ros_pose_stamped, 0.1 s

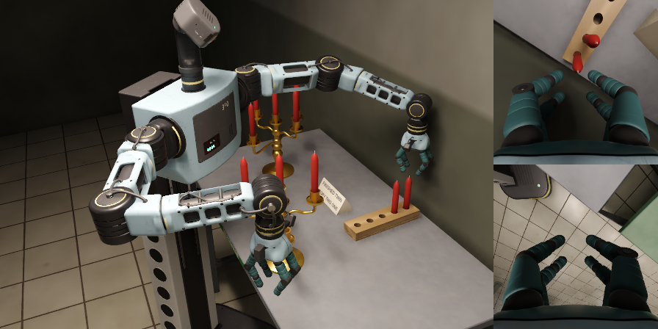R 464 -318 1061, -1 0 -100, 100 -5 -1, 28, tips 19 -22 131, 19 22 131, -19 22 131, -19 -22 131. L 554 470 946, 0 0 -100, -100 7 0, 33, tips 19 25 131, 19 -25 131, -19 -25 131, -19 25 131. Base. Camera 893 -1029 1828, -48 72 -50, 85 52 -7
right_pose: {position: {x: 0.4637, y: -0.3183, z: 1.0610}, orientation: {x: -0.725, y: -0.689, z: 0.002, w: 0.002}}
right_gripper: {position: 0.0283}
right_thumb: {thumb_x: 0.0186, thumb_y: -0.0224, thumb_z: 0.1310}
right_index: {index_x: 0.0186, index_y: 0.0221, index_z: 0.1309}
right_middle: {middle_x: -0.0186, middle_y: 0.0222, middle_z: 0.1312}
right_ring: {ring_x: -0.0186, ring_y: -0.0222, ring_z: 0.1307}
left_pose: {position: {x: 0.5542, y: 0.4702, z: 0.9463}, orientation: {x: -0.681, y: 0.732, z: 0.000, w: 0.000}}
left_gripper: {position: 0.0332}
left_thumb: {thumb_x: 0.0188, thumb_y: 0.0247, thumb_z: 0.1313}
left_index: {index_x: 0.0186, index_y: -0.0247, index_z: 0.1313}
left_middle: {middle_x: -0.0186, middle_y: -0.0252, middle_z: 0.1309}
left_ring: {ring_x: -0.0186, ring_y: 0.0251, ring_z: 0.1309}
base: {forward: 0.0000, left: 0.0000, turn_left: 0.000}

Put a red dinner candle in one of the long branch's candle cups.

right_pose: {position: {x: 0.4637, y: -0.3184, z: 1.0609}, orientation: {x: -0.725, y: -0.689, z: 0.001, w: 0.002}}
right_gripper: {position: 0.0281}
right_thumb: {thumb_x: 0.0186, thumb_y: -0.0222, thumb_z: 0.1309}
right_index: {index_x: 0.0186, index_y: 0.0220, index_z: 0.1309}
right_middle: {middle_x: -0.0186, middle_y: 0.0221, middle_z: 0.1313}
right_ring: {ring_x: -0.0186, ring_y: -0.0223, ring_z: 0.1306}
left_pose: {position: {x: 0.5539, y: 0.4703, z: 0.9430}, orientation: {x: -0.681, y: 0.732, z: 0.000, w: 0.000}}
left_gripper: {position: 0.0334}
left_index: {index_x: 0.0186, index_y: -0.0246, index_z: 0.1313}
left_middle: {middle_x: -0.0186, middle_y: -0.0245, middle_z: 0.1309}
left_ring: {ring_x: -0.0186, ring_y: 0.0244, ring_z: 0.1309}
base: {forward: -0.0001, left: 0.0001, turn_left: 0.000}
